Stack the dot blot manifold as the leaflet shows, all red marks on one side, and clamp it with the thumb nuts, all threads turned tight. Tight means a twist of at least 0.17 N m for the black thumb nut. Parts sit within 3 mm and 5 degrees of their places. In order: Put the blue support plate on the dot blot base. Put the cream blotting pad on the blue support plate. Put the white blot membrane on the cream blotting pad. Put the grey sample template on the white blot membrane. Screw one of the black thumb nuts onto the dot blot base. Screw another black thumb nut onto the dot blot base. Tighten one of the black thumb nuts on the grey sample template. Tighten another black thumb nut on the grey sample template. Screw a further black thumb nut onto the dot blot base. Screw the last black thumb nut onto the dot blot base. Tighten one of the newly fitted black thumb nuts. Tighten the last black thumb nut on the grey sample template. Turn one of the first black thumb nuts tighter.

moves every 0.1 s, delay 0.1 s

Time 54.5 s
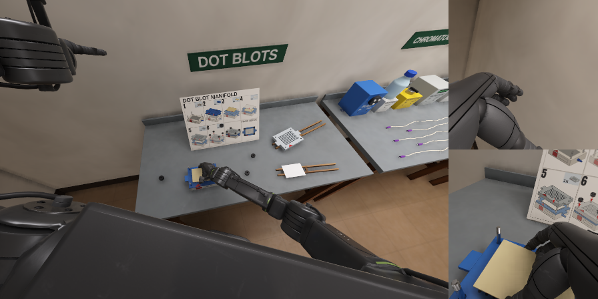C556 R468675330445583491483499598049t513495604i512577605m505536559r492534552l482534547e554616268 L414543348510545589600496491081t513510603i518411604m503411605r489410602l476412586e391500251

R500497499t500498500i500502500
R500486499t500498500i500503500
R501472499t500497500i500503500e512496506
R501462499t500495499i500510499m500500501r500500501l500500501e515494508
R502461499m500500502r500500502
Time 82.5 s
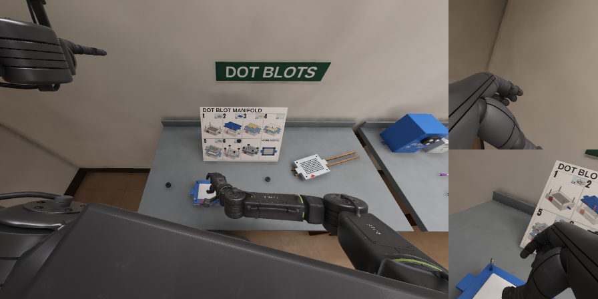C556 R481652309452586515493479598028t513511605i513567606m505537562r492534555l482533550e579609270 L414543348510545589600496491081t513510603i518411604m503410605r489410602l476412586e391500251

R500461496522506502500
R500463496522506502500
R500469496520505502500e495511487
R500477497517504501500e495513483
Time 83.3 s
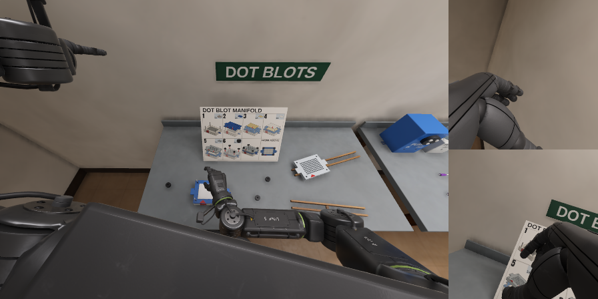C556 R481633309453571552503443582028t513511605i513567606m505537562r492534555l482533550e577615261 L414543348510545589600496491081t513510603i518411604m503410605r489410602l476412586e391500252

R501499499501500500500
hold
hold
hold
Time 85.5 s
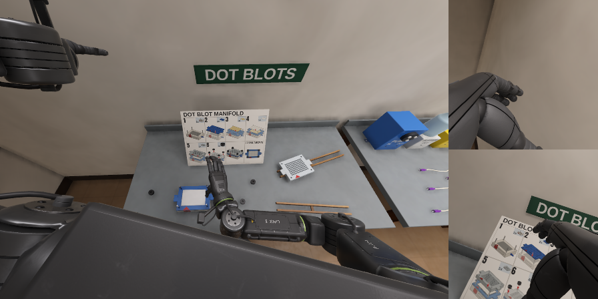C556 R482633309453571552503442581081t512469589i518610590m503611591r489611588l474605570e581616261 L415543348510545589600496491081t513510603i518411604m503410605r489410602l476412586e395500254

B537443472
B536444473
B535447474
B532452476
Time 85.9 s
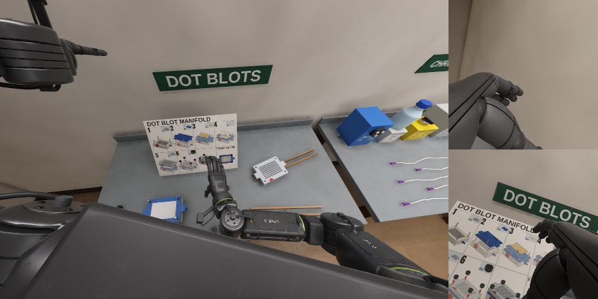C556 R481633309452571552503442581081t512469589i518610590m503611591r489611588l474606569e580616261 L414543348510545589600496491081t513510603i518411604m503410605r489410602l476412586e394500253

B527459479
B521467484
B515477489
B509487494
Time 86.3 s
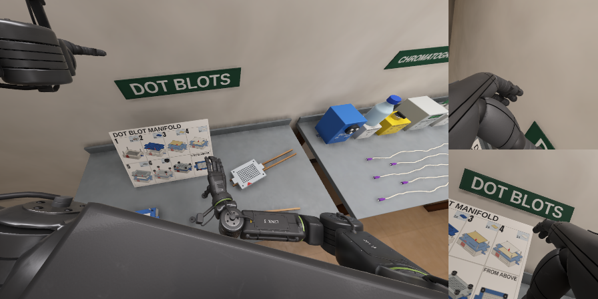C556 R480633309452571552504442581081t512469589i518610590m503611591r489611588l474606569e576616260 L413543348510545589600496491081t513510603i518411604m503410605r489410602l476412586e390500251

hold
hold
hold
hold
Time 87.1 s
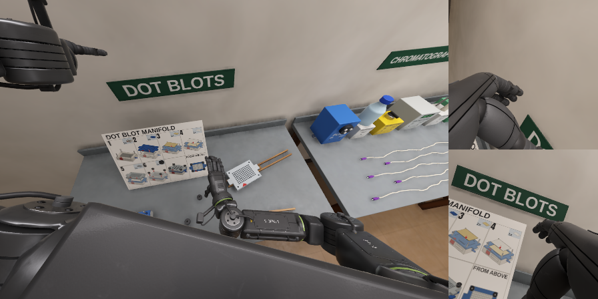C556 R481633309452571552503442581081t512469589i518610590m503611591r489611588l474606569e577616260 L414543349510545589600496491081t513510603i518411604m503410605r489410602l476412586e391500252

hold
R502501500498499496500
R507503503496497493500
R515510508493494488500
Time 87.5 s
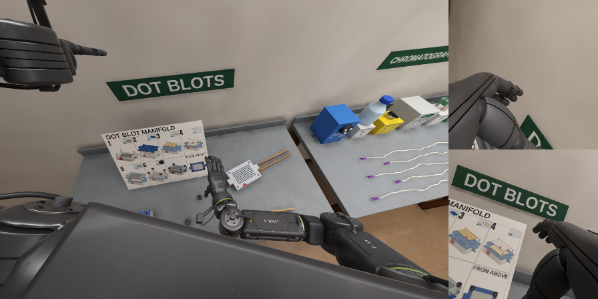C556 R481633309454572551502443582081t512469589i518610590m503611591r489611588l474606569e578615262 L414544349510545589600496491081t513510603i518411604m503410605r489410602l476412586e391500252

R524517513491493484500
R533525518489492482500e527475519
R539530522488491482500e530470520
R544534524488490483500e530467519
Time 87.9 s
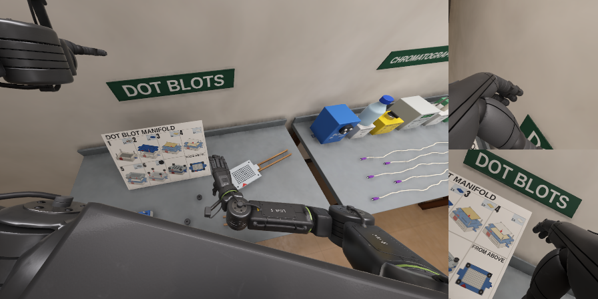C556 R489640314464585540485453587081t512469589i518610590m503611591r489611588l474606569e585608267 L414543349510545589600496491081t513510603i518411604m503410605r489410602l476412586e391500252

R546536526488490483500
R548538526487490483500
R547538526487490484500
R545538525486490484500
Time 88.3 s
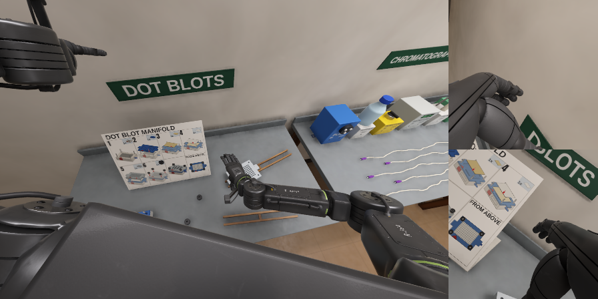C556 R505654323479595523466471590081t512469589i518610590m503611591r489611588l474606569e593597273 L414543348510545589600496491081t513510603i518411604m503410605r489410602l476412586e391500251

R542535524486490485500e502468526
R534529519488491487500e496470527
R525522514490493489500e492475525
R515516508492495492500e491485518
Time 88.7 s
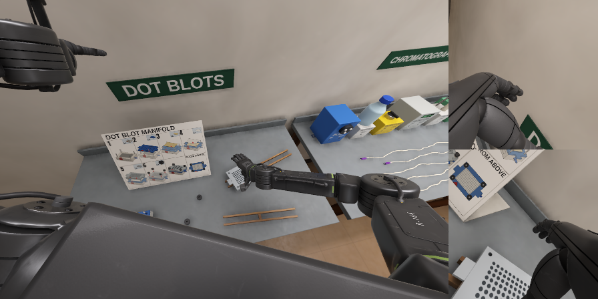C556 R519666330494600506452492588081t512469589i518610590m503611591r489611588l474606569e593587281 L414544348510545589600496491081t513510603i518411604m503410605r489410602l476412586e391500251

R508512504495497495500e491492512
R504507501e494497506
R502503500499499499500e497499503
R501500499e499500501
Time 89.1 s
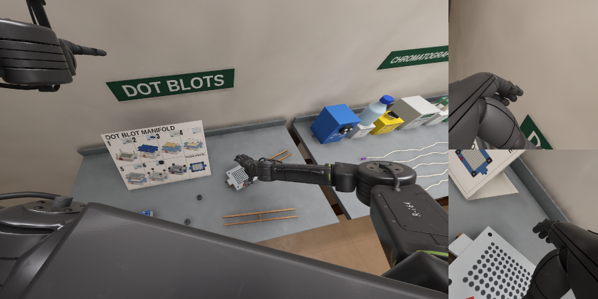C556 R522670332500600500449499586081t512469589i518610590m503611591r489611588l474606569e591585284 L414544348510545589600496491081t513510603i518411604m503410605r489410602l476412586e391500251

Re499500501
hold
R500501499
R500509499
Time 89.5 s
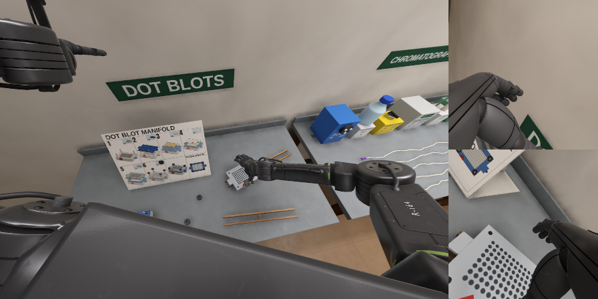C556 R522670332500600500449500586081t512469589i518610590m503611591r489611588l474606569e591585284 L414543348510545589600496491081t513510603i518411604m503410605r489410602l476412586e391500251

R500518499
R500524498
R500524499
R500520499
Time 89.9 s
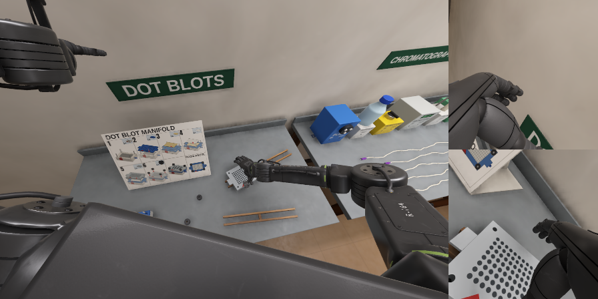C556 R522676332500600500449500586081t512469589i518610590m503611591r489611588l474606569e588590283 L414544348510545589600496491081t513510603i518411604m503410605r489410602l476412586e391500251

R500516499t500502502i500497502m500497502r500497502l501498503
R501511499t500504504i500495504m500495504r500495504l501496505
R501508499t500504504i500495504m500495504r500495504l501496505
Rt500503503i500496504m500495504r500496504l501496505
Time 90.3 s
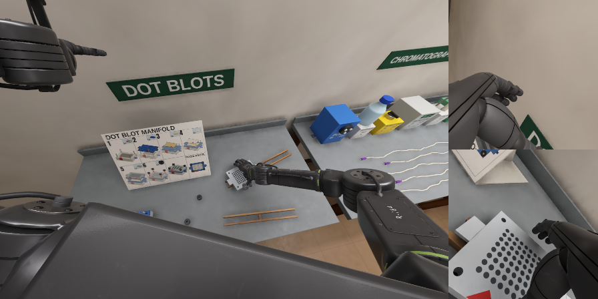C556 R522682332500600500449500586081t512471592i518607592m503608593r489608590l475603573e586593282 L414544348510545589600496491081t513510603i518411604m503410605r489410602l476412586e391500251

Rt500502502i500496504m500495504r500496504l501495505
Rt500502501i500495504m500495504r500495504
Rt500502501i500493504m500495503r500494504l501496504
Rt500503502i500497502m500495504r500494504l500496504
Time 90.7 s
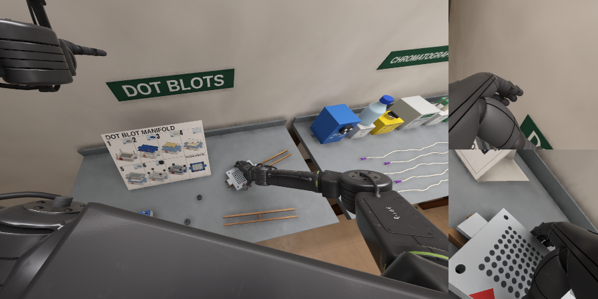C556 R522683332500600500449500586081t513474594i518602597m503602598r489602595l476598578e586593282 L414544348510545589600496491081t513510603i518411604m503410605r489410602l476412586e391500251

Rt500499499m500495503r500494504l500496504
Rm500495503r500494503l500496503
Rt500504502i500496502m500499500r500498501l500496503
Rt500511506i500492503m500497500r500496501l500498501
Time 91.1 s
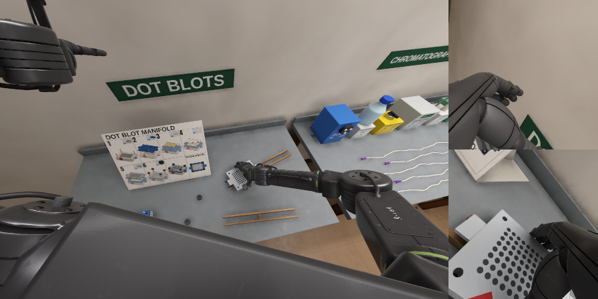C556 R522682332500600500449500586081t513473593i518600598m503598601r489598598l476592583e586593282 L414544348510545589600496491081t513510603i518411604m503410605r489410602l476412586e391500251

Rt500518508i500489504m500495500r500496502
R501498499t500516507i500488505m500492502r500494502
R500495499m500491502
R500490499t499512505i499487505r500492503
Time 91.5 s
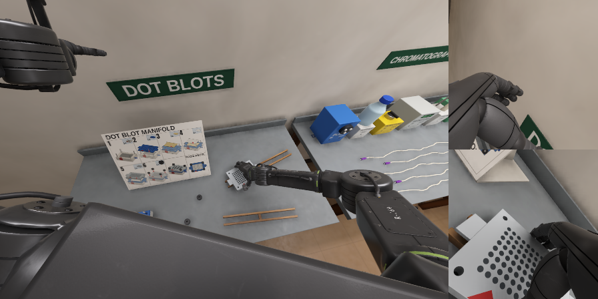C556 R522682332500600500448500586081t514479598i518599598m503598600r489599598l477588585e586593282 L414543348510545589600496491081t513510603i518411604m503410605r489410602l476412586e391500252

R500484499t497512504e506489504
R501477499t495512504i500487505r501494502e509484506
R501470499500501500500e511480507
R501461499e513476507
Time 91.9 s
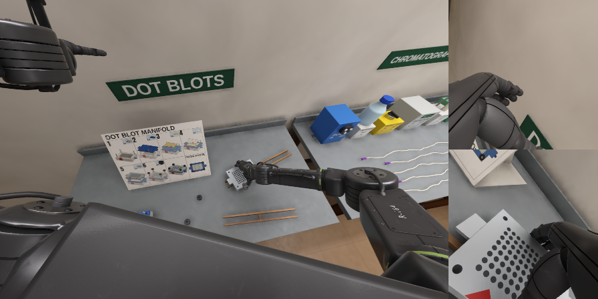C556 R522677332500600500449500586081t514479598i517599598m503598600r489598598l477588585e589589283 L414543348510545589600496491081t513510603i518411604m503410605r489410602l476412586e391500251

R501456499t495510503m501491502r501493502e514473506
R501458499e512474506
R500464499e510477505
R500472499e507482504
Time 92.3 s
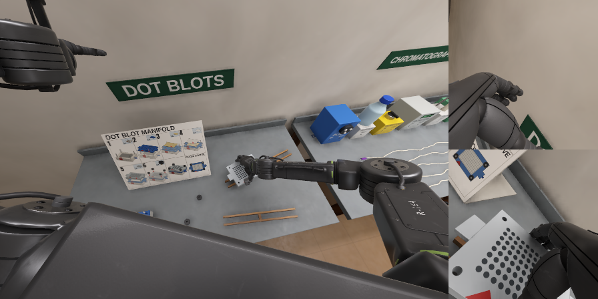C556 R522663332500600500450500586081t514479598i518599598m504598600r490598598l477589585e594580285 L414544348510545589600496491081t513510603i518411604m503410605r489410602l476412586e391500251

R500479499t495508503e505487503
Re502492502
R501494499
hold
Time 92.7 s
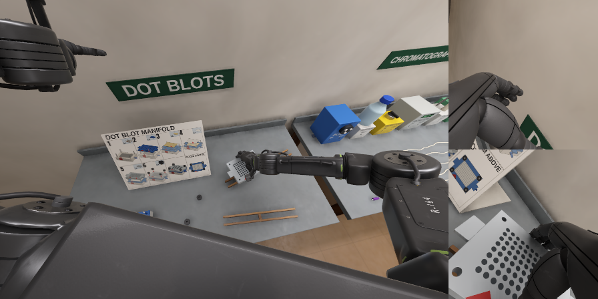C556 R522657332500600500449500586081t513478598i518598599m504597601r490597598l477589585e595577285 L414543348510545589600496491081t513510603i518411604m503410605r489410602l476412586e391500251

hold
hold
B498501501
B493505503
Rt497509503m500490502 B485512505
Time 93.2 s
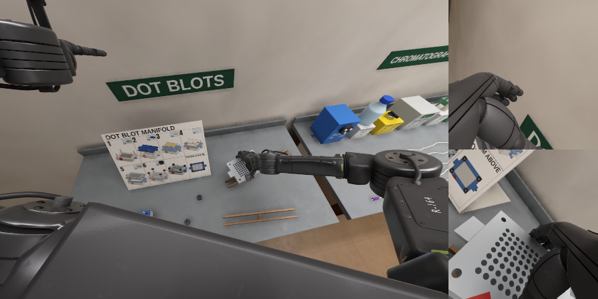C556 R522657332500600500449500586081t512478598i518598599m504597601r490597598l477589585e594577285 L414544348510545589600496491081t513510603i518411604m503410605r489410602l476412586e390500250

B477518508
B469524511
Rm501490503r500492503 B462528514
B455533516
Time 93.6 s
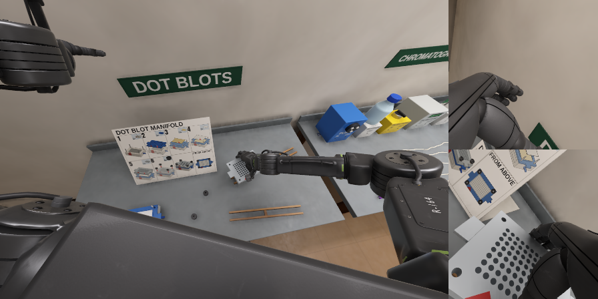C556 R521657331500600500449500586081t513479598i518598599m503597601r490597598l477589585e592577283 L413543347510545589600496491081t513510603i518411604m503410605r489410602l476412586e387500247

B450536518
B447539520
B445541521
Rt497509503m501489502r501491503 B443543521
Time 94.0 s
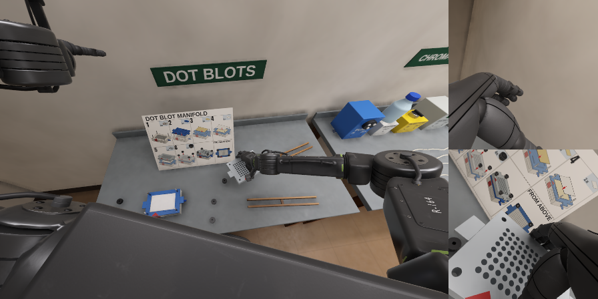C556 R522657331500600500449500586081t513478598i518598599m504597601r489597598l477589585e592577284 L414544348510545589600496491081t513510603i518411604m503410605r489410602l476412586e387500247

B442543521
B443542521
B445540520
B449537519
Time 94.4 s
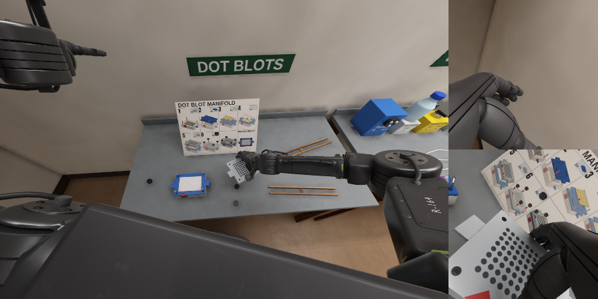C556 R522657332500600500449500586081t514478598i518598599m504597601r490597598l476590585e593577284 L414544348510545589600496491081t513510603i518411604m503410605r489410602l476412586e388500248

B453534517
B459531515
B465526513
R501499499 B473520510
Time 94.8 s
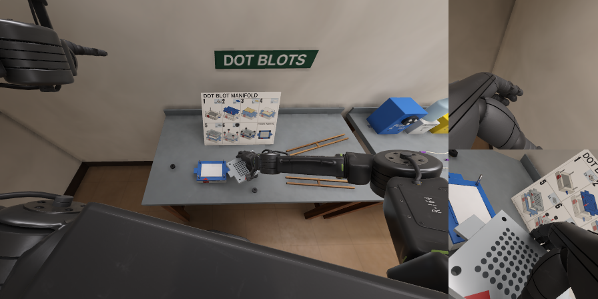C556 R523657332500600500449500586081t514478598i518598599m504597601r490597598l476590585e594577285 L414544349510545589600496491081t513510603i518411604m503410605r489410602l476412586e390500251

B480515507
B489509504
hold
Rt495510503i500488504
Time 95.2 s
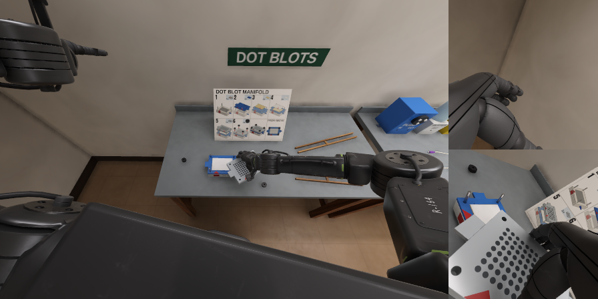C556 R523657332500600500449500586081t514478598i518598599m504597601r490597598l476590585e597577286 L414544349510545589599496491081t513510603i518411604m503410605r489410602l476412586e392500253

hold
hold
hold
hold
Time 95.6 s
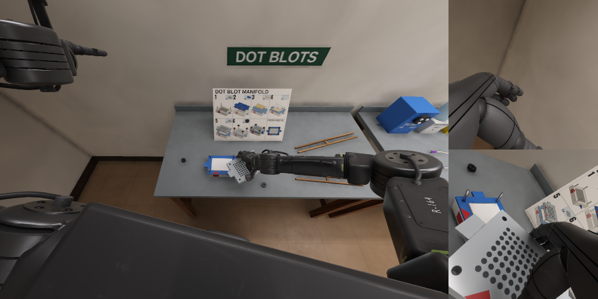C556 R522657331500600500449500586081t514479598i518598599m504597601r490597598l476590585e594577285 L414544348510545589600496491081t513510603i518411604m503410605r489410602l476412586e390500250

hold
hold
hold
R498499501500504500500
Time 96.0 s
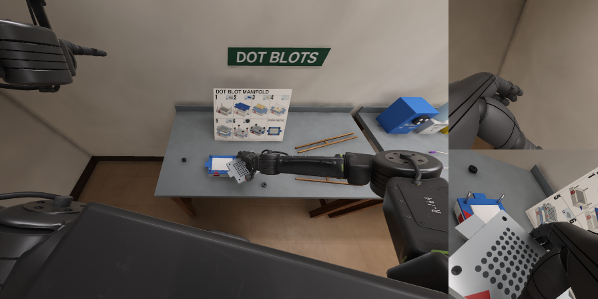C556 R522657332500600500449500586081t514479598i518598599m504597601r490597598l476590585e595577285 L414544348510545589600496491081t513510603i518411604m503410605r489410602l476412586e391500251

R493499502500508500500
R482502507500513500500
R472504512501517500500
R462507518501519500500
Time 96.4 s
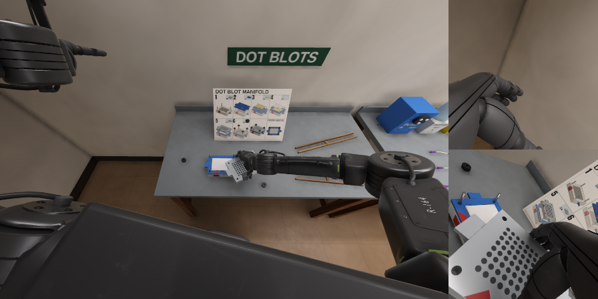C556 R518658333500600499458501591081t514479598i518598599m504597601r490597598l476590585e590581287 L414544348510545589600496491081t513510603i518411604m503410605r489410602l476412586e390500251

R456508522501520500500e447522516
R453509523500520500500e440520515
R454509522501520500500e438518512
R462508517501518500500e446515506
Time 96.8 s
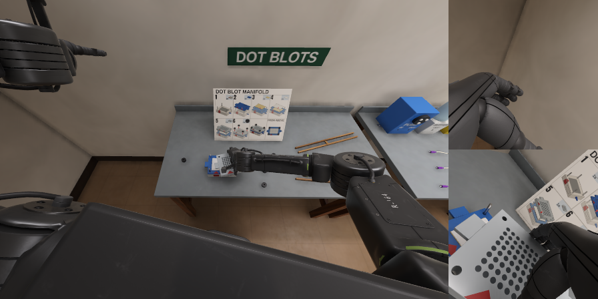C556 R504661341500600499481501598081t514479598i518598599m504597601r490597598l476590585e571589291 L414544348510545589600496491081t513510603i518411604m503410605r489410602l476412586e391500251

R472507512501515500500e456512503
R484507507501511500500t494509503i501488505m500490502e470508500
R492507504501507500500
R496504501
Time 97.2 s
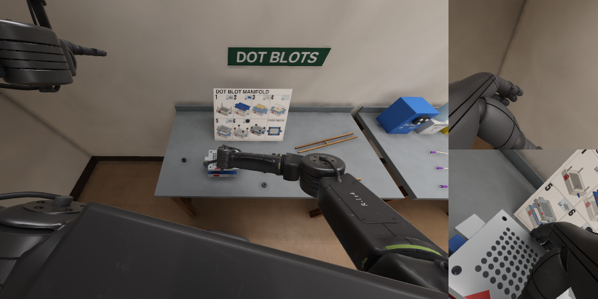C556 R495664345500600499498501600081t514479598i518598599m504597601r490597598l476590585e559592292 L414544348510545589600496491081t513510603i518411604m503410605r489410602l476412586e391500251

R499501500
hold
hold
hold
R501499499500500501500
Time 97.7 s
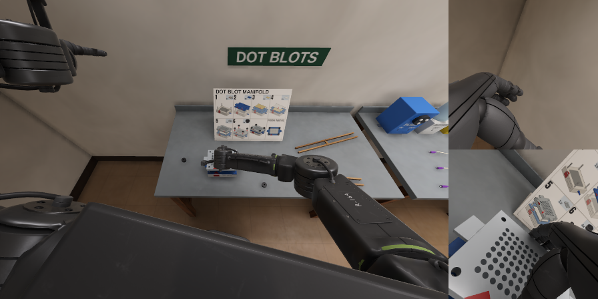C556 R494666346500600500500500600081t514478598i519598599m504597601r490597598l476590585e558593292 L414544348510545589600496491081t513510603i518411604m503410605r489410602l476412586e391500251

R501501500499500503500
R501503500
R501504500499499502500
R501504499500499501500
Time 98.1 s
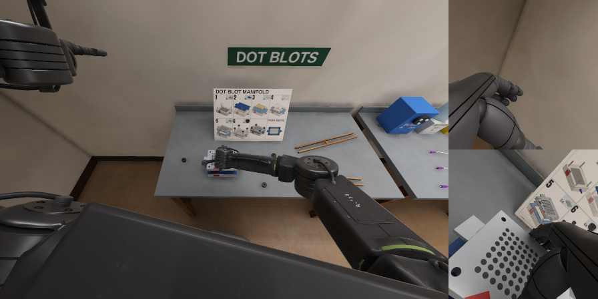C556 R494667346498600499499501600081t514478598i519598599m504597601r490597598l476590585e558593291 L414544348510545589600496491081t513510603i518411604m503410605r489410602l476412586e391500251

R501504499
R501505499
R500505499
R500505499
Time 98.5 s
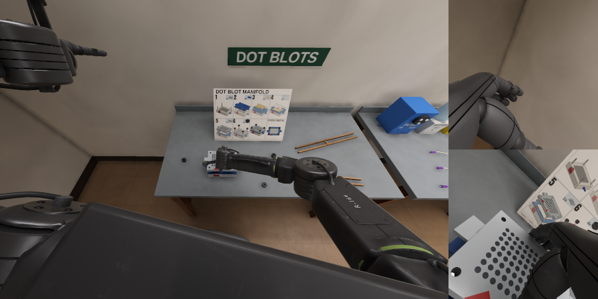C556 R494669346497600499499501600081t514478598i519598599m504597601r490597598l476590585e558594291 L414544348510545589600496491081t513510603i518411604m503410605r489410602l476412586e391500251

R501504499
R501505499
R501505499
R501505499t496510503i500487504
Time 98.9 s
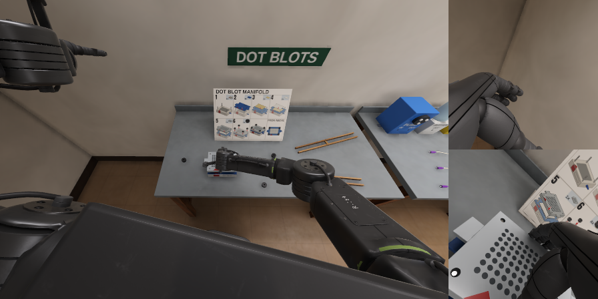C556 R494671346497600499499501600081t514478598i519598599m504597601r490597598l476590585e557595290 L414544348510545589600496491081t513510603i518411604m503410605r489410602l476412586e391500251

R501498499
Rm501490502l500502498
Rl500501499
hold
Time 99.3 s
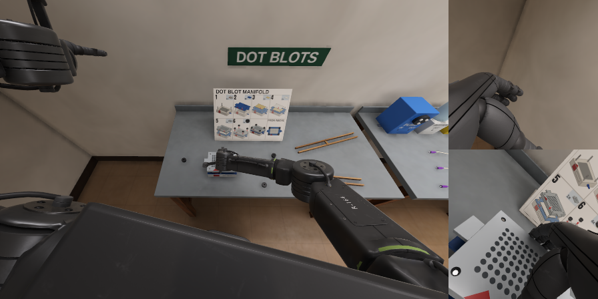C556 R494671346497600499499501600081t514479598i519598599m504597601r490597598l477589585e557595290 L414544348510545589600496491081t513510603i518411604m503410605r489410602l476412586e391500251

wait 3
R501499499
hold
R501501498
R501502498
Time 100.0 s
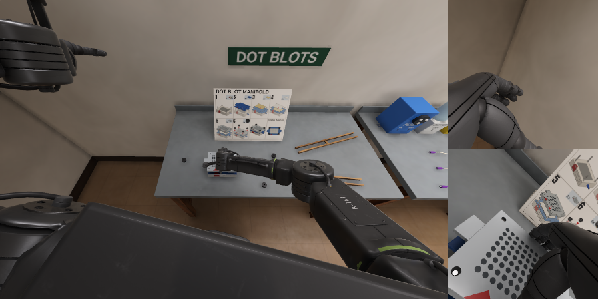C556 R494671346497600499499501600081t514479598i519598599m504597601r490597598l477588585e557595290 L414544348510545589600496491081t513510603i518411604m503410605r489410602l476412586e391500251

R501504498
R500504499
R500504499e496508495
R500504499e497509493
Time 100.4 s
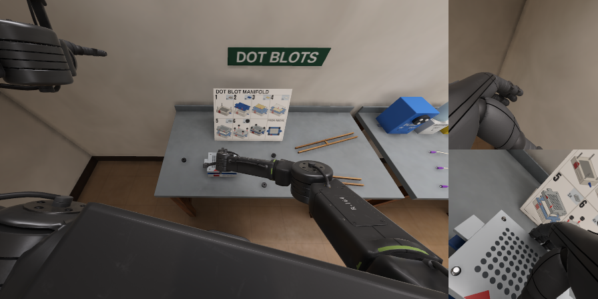C556 R494673346497600499499501600081t514479598i519598599m504597601r490597598l477589585e556597289 L414544348510545589600496491081t513510603i518411604m503410605r489410602l476412586e391500251

R501504498e497510492
R501504499e497508493
hold
R501501499
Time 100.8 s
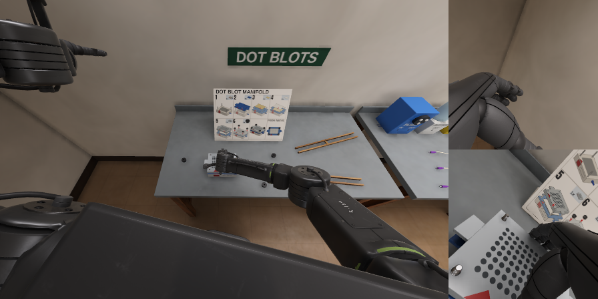C556 R494675346497600499499501600081t514479598i519598599m504597601r490597598l477589585e555600287 L414544348510545589600496491081t513510603i518411604m503410605r489410602l476412586e391500251

Ri500486505r501492503
hold
hold
Rt501506503i500491504m500494502r500494502l500501499
Rt499501501i500498501m500498501r500499501l500501500
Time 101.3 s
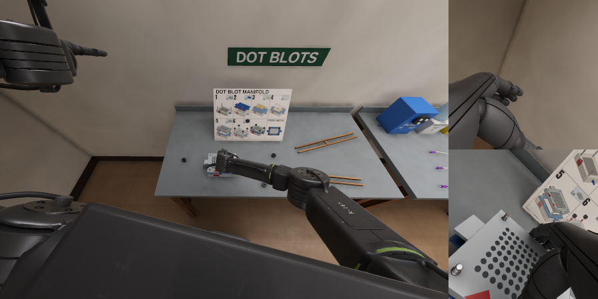C556 R494675346497600499499501600081t515479598i519598599m504597601r490597598l477589585e555600287 L414544348510545589600496491081t513510603i518411604m503410605r489410602l476412586e391500252

Rt499499500i500501500m500501500r500501500
R501497499t497500499i500501499m500501499r500502499l500502498
R501487499t502499498i500502498m500502498r500502498l500503498
R501474499t500498498i500502498m500502498r500502498l500503498
